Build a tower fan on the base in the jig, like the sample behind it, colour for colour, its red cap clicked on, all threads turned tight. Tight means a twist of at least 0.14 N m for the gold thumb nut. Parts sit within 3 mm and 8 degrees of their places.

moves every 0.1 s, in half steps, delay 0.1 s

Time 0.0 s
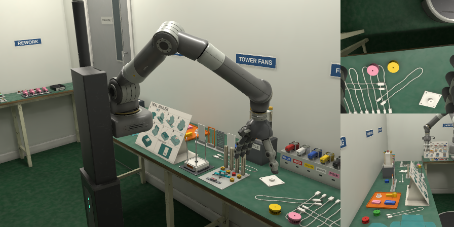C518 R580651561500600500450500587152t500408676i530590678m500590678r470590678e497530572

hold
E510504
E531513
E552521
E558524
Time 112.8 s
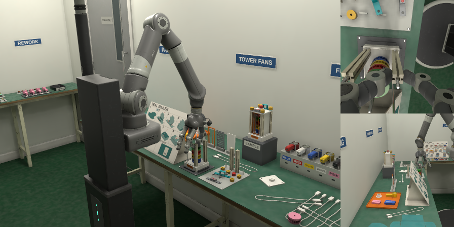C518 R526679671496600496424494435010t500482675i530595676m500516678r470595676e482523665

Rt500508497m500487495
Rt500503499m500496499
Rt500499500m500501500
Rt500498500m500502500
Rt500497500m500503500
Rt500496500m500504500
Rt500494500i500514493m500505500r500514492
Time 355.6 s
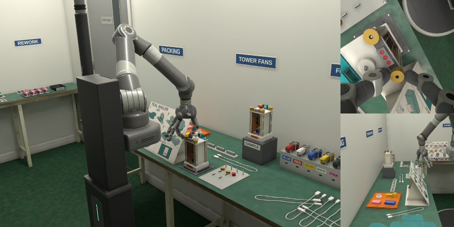C518 R514670685500600500401500490020t500477676i530598675m500521678r470604673e441535687

R500498500500398500500
R500500500500398500500i500508495r500507496
R500500500500398500500r500504497
R500500500500406500500
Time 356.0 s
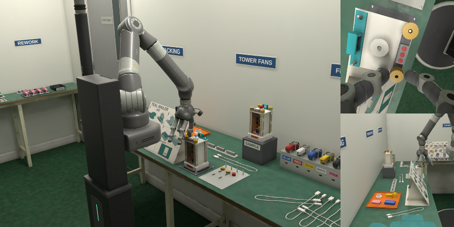C518 R514670685500600500446500416023t500476676i530602673m500522678r470607671e451526678

R500498500502442501500i500503498r500502499
R500498500502480501500r500503498
R500500500500498500500i500506496r500505496
Rt500499500i500511492r500507494
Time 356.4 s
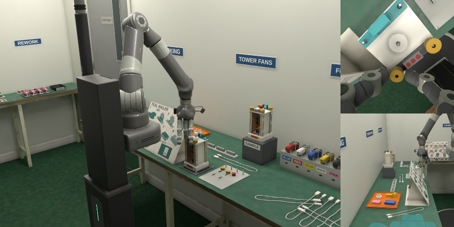C518 R514670685500600500489500401023t500476676i530607670m500522678r470611668e456522672

Rt500504500i500516488m500496500r500515488
R500500500t500503499i500512491m500497499
R500500500500508500500t500506498i500503498m500492497r500508493
R500500500500546500500t500509497i500492506m500487495r500498502
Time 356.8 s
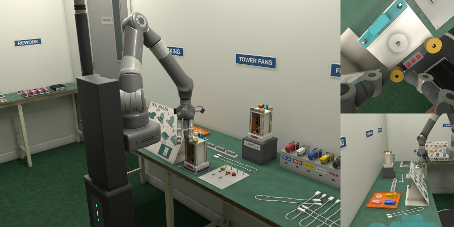C518 R514670685500600500489500401020t500477676i530622659m500520678r470620661e456522673

R500500500500584500500t500509497i500492506m500486495r500492506
R499500502500600500500t500509497i500492506r500492506
R500500500500602500500i500492505r500492506
R500500500500602500500i500492505r500492505
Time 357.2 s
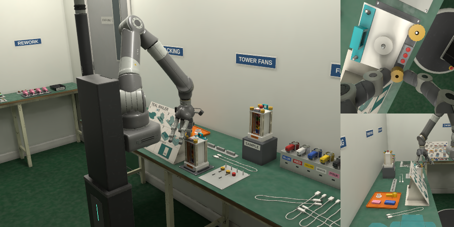C518 R514670685500600500439500421017t500479675i530615665m500518677r470615665e450527678

R500500500500602500500i500492505r500492505
R500500500500602500500i500492505r500492505
R500500500500596500500i500492505r500492505
R500498500500560500500i500491504r500492505
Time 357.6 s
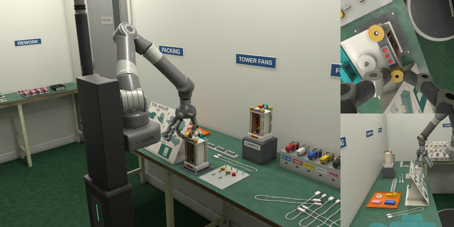C518 R514670685500600500401500488016t500479675i530605671m500518677r470606671e440536687

Ri500492504r500494503
R501500498
hold
Rt500507498m500490497r500499500
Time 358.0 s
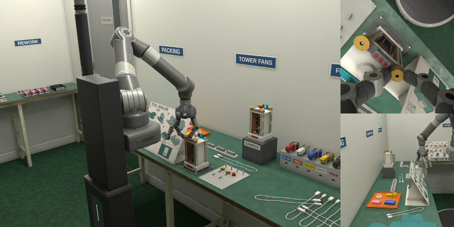C518 R514670685500600500401500514017t500479675i530596675m500519677r470598675e437540690

Rt500502499i500501500m500497499r500501500
R501500498500494500500t500499500i500501499m500501500r500501500e496506505
R501500498500456500500t500498500m500502500
R500500500500416500500t500498500
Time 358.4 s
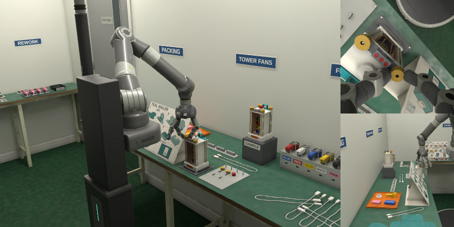C518 R514670685500600500401500512018t500478675i530596676m500520678r470599675e437540691

R500500500500400500500
R500498500498398499500
R498498499500398500500
R500500500500398500500i500509496r500507496
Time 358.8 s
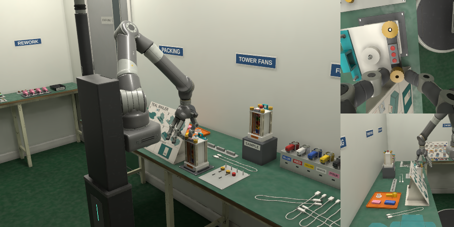C518 R514670685500600500417500444021t500476676i530596675m500521678r470599675e444532684

R503500499500398500500
R500500500500404500500
R499498502500442500500i500506497m500501500r500506496
R500498500500482500500
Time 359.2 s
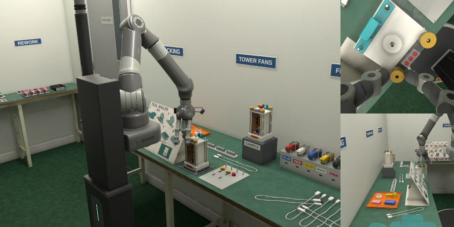C518 R514670685500600500480500402022t500476676i530604672m500521678r470605672e453524675

Rt500499500i500507495r500508495
Ri500510493r500510493
Rt500503500i500516488m500497500r500515488
Rt500504500i500513490m500496500
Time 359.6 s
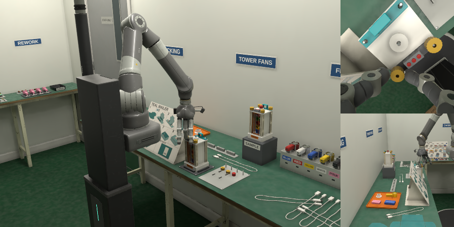C518 R514670685500600500488500401023t500476676i530612667m500522678r470613666e454523674

R500500500500508500500t500504500
R500500500500544500500t500501499i500502498m500498499r500502498
R500500500500582500500t500504498i500497503m500492497r500496504
R500502500500600500500t500508497i500493506m500487495r500493506
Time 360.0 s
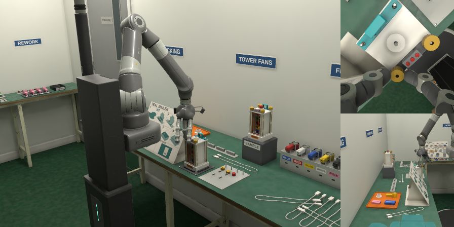C518 R514670685500600500474500404019t500478676i530624657m500520678r470624657e453524676

R500500500500604500500i500493506m500487495r500492506
R500500500500602500500t500509497i500492506m500487495r500492506
R500500500500602500500i500492506r500492506
R500500500500602500500i500492506r500492505
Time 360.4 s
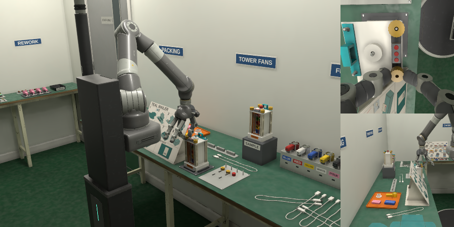C518 R514670685500600500418500442017t500479675i530618663m500519677r470617663e443533685

R500500500500594500500i500492505r500492505
R500500500500558500500i500493505r500492505
Ri500495503r500492505
Ri500496502r500492505
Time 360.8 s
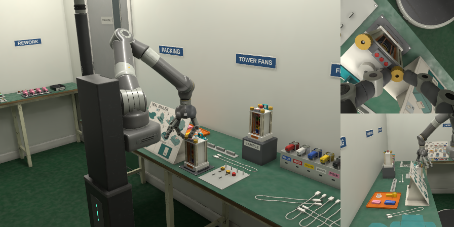C518 R514670685500600500401500513017t500479675i530607670m500518677r470606670e436542692

Ri500499500r500492504
R501500498500500500500t500506498i500501500m500490497r500496502
Rt500502499m500497499r500502499
R501498498500492500500t500499500m500501500r500505497
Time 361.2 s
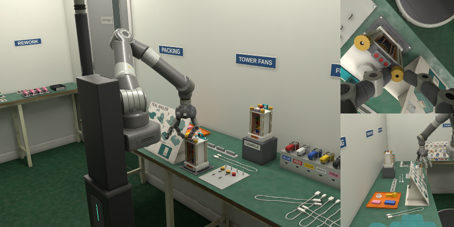C518 R514670685500600500401500514017t500479675i530605672m500519677r470597675e436542692

R499500497500456500500t500498500m500502500e520472479
R499500497500418500500i500501499
R500498500500400500500
R500500500500398500500
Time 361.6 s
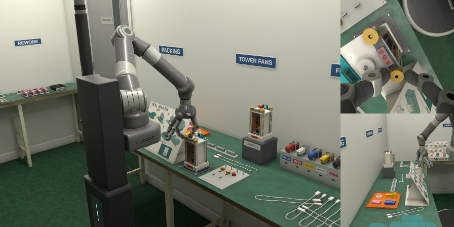C518 R514670685500600500402500480021t500477675i530604673m500521678r470602673e440536688

R499500502500398500500i500505497
R500500500500398500500
R500498500500398500500i500505497
R500498500500406500500r500502500
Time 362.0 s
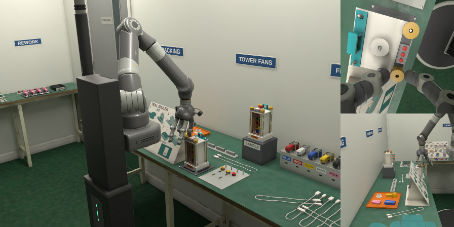C518 R514670685500600500437500422021t500476675i530604673m500521678r470602672e449527679

R500500500500442500500
R500500500500480500500
Ri500501499r500501499
Ri500504497r500504497
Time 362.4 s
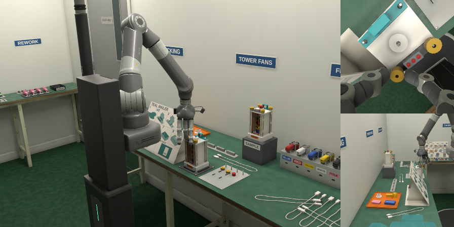C518 R514670685500600500489500401021t500476675i530607671m500521678r470605672e454523674

Rt500503501i500518486m500497501r500520485
Rt500504501m500496501
R500500500500508500500m500496500
R500500500500546500500t500502499i500505495m500495498r500504497
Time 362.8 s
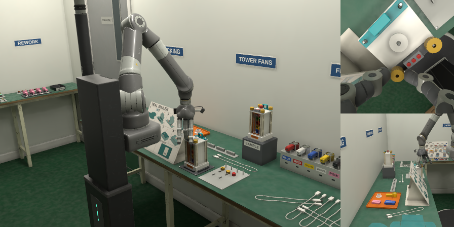C518 R514670685500600500488500401019t500478676i530618663m500520679r470619661e454523674

R501502498500584500500t500505497i500498501m500490495r500494505
R500502500500600500500t500507496i500493506m500488494
R500500500500602500500i500493506r500492506
R500500500500602500500t500508497i500494504m500488496r500492506
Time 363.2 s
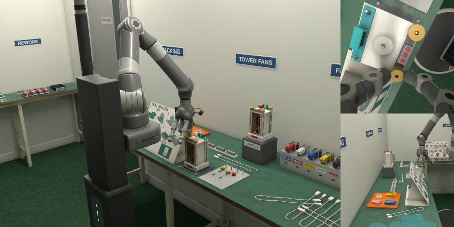C518 R514670685500600500439500421017t500478675i530617664m500518677r470619662e448528680

R500498500500602500500t500509497i500495504m500487496r500492506
R500498500500602500500i500495503r500492505
R501500498500594500500i500494504r500492505
R501500498500558500500m500487495r500492505
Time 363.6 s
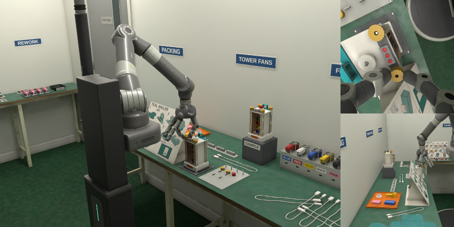C518 R514670685500600500401500488017t500479675i530610669m500518678r470610669e438538689

R500498500500520500500i500495503r500492505
hold
R501500498
Rt500507498m500490497r500499500
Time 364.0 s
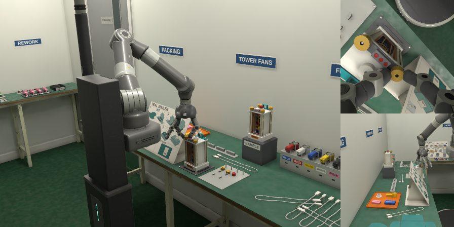C518 R514670685500600500401500514017t500479675i530604672m500518678r470601674e435542692

Rt500502499i500501500m500497499r500501499
R501500498500492500500t500499500m500501500r500502499
R499500497500456500500t500498500m500502500e522472480
R499500497500418500500t500498500
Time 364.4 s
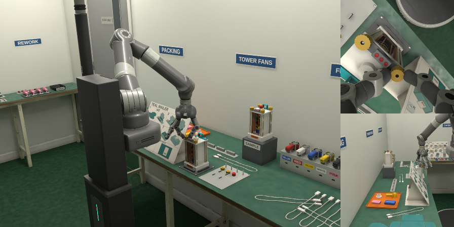C518 R514670685500600500401500511018t500478675i530605672m500520678r470600674e436542692

R500498500500400500500i500501499
R500498500500396500500t500499500i500499500
R499500502500398500500
R500500500500398500500i500501499
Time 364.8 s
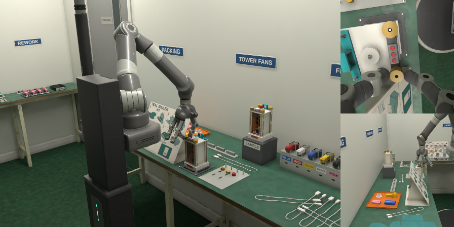C518 R514670685500600500417500444022t500476675i530602674m500521678r470601674e444531683

R500500500500398500500i500501499
R500498500500406500500i500514491m500502500r500511493
R500498500500442500500i500524484r500514491
R500500500500480500500r500514490
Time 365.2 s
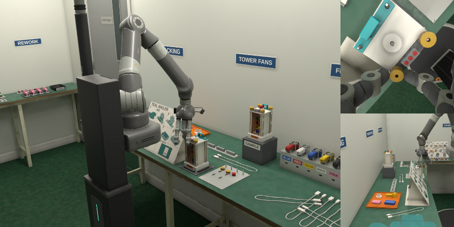C518 R514670685500600500480500402022t500476676i530597677m500521678r470603673e453524675

Ri500513490r500512490
Ri500505496r500510492
Rt500503500i500508493m500496500r500508493
Rt500504500m500495500
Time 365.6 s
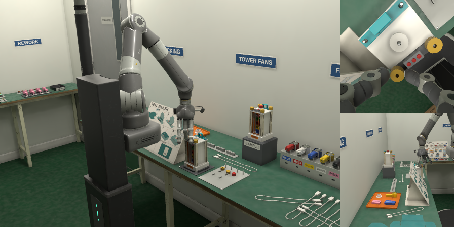C518 R514670685500600500489500401024t500476676i530616665m500523678r470620660e454523674

R500500500500510500500m500495500
R500500500500546500500t500501500m500498499
R500500500500582500500t500504499i500501499m500493497r500498502
R500500500500600500500t500507497i500496503m500487495r500495504
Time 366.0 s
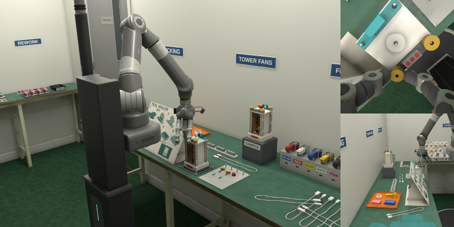C518 R514670685500600500474500404019t500478676i530622659m500520678r470624657e452525676

R500500500500602500500t500509497i500492506m500486495r500492506
R501500498500602500500t500509497i500492506m500486495r500492506
R501500498500602500500t500509497i500495504r500492506
R500500500500604500500i500499501r500492505
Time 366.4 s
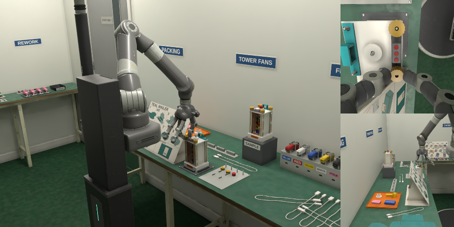C518 R514670685500600500413500450017t500478675i530611668m500518678r470617662e443533685

R501498498500596500500r500492505
R501498498500558500500i500499500r500492505
hold
Rr500495503
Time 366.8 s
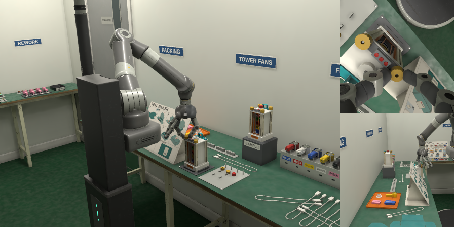C518 R514670685500600500401500513017t500478676i530609670m500518678r470608668e435542692

Ri500503498r500494503
R500500500500500500500t500507498i500504497m500490497r500496502
Rt500502499i500502499m500496499r500501500
R501500498500492500500t500499500i500501499m500501500r500504498
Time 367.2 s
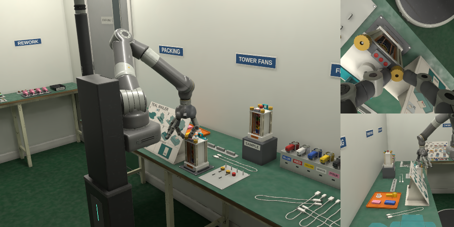C518 R514670685500600500401500514017t500478675i530603673m500518678r470601672e435542692

R501500498500456500500t500497500m500502500e522472480
R501500498500418500500
R500498500500400500500i500497502
R500498500500398500500i500500501m500501499r500503499
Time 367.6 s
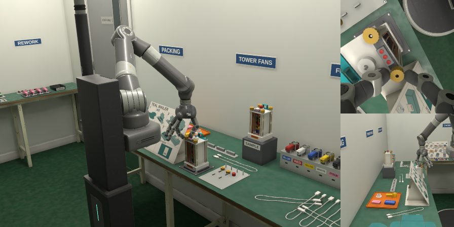C518 R514670685500600500402500481021t500476676i530603673m500521678r470605670e440537688

R500500500500398500500i500506497r500506496
R500500500500398500500i500511492m500502500r500510493
R500500500500398500500i500513491r500511492
R500498500500404500500i500515489r500511492
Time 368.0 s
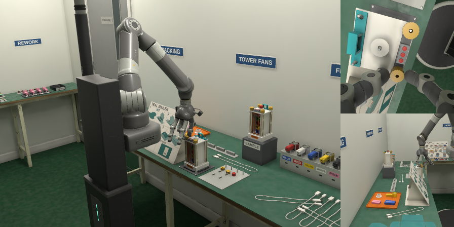C518 R514670685500600500445500416023t500476676i530607671m500522678r470611667e449527679

R500498500500442500500i500511491r500509494
R500500500500482500500r500506496
Ri500505496
hold
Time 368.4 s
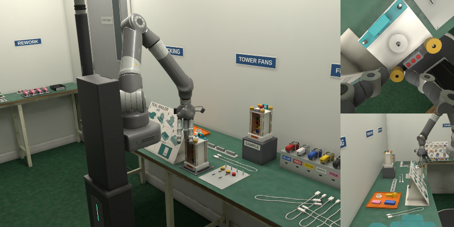C518 R514670685500600500489500401024t500476676i530620661m500522678r470624658e454524674

Rt500503500i500504496m500496500r500500499
Rt500504500i500502498
R500500500500508500500t500504500m500495500
R500500500500544500500t500501500m500498499r500503497
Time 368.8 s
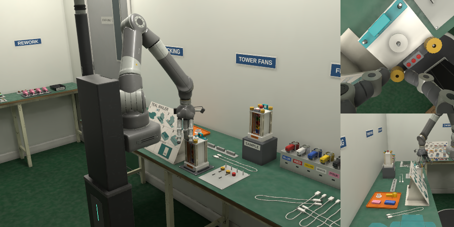C518 R514670685500600500488500401021t500477676i530624658m500521678r470623659e454524674

R500500500500584500500t500504498i500497503m500493497r500502498
R500500500500600500500t500507497i500493506m500487495r500498501
R500500500500602500500t500508497i500493506m500486495r500495504
R500500500500602500500t500509497i500492506m500486495r500494505
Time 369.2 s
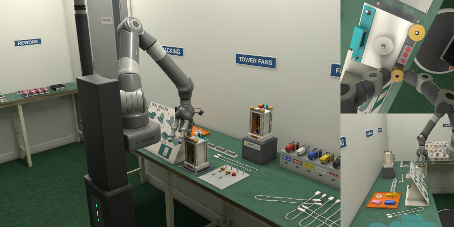C518 R514670685500600500439500421017t500478675i530622660m500519678r470618663e448528680

R500500500500602500500i500492506r500496503
R500498500500602500500i500492506r500497502
R500498500500596500500i500492505r500497502
R500500500500558500500i500492505
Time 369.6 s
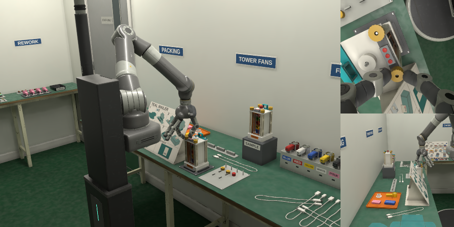C518 R514670685500600500401500488017t500479675i530612667m500518677r470610669e438538689

R500500500500518500500i500493504r500498501
Ri500492504r500498501
Rr500498501
Rt500506498i500497502m500490497r500498501
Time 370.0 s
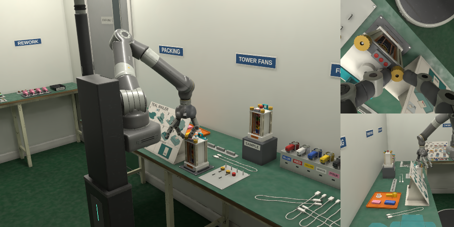C518 R514670685500600500401500514017t500479675i530603673m500518677r470607671e435543692

Rt500502499i500502499m500497499r500500501
R501500498500492500500t500499500i500504498m500501500r500501499e508488494
R501500498500456500500t500498500m500502500
R501500498500418500500t500498500
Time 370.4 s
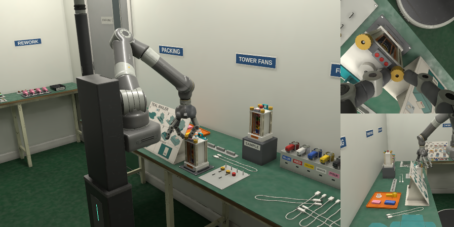C518 R514670685500600500400500506019t500478675i530602673m500520678r470606671e436541691

R500500500500402500500
R500498500500398500500r500501500
R500498500500398500500i500502499m500501500r500502499
R500500500500398500500i500510493r500508494
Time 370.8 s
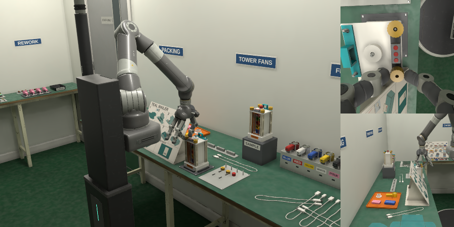C518 R514670685500600500423500436022t500476675i530604672m500521678r470608670e444532684

R500500500499398502500
R500498500499406502500t500499500i500512492r500510493
R500498500500442500500i500509494r500508494
Ri500506495
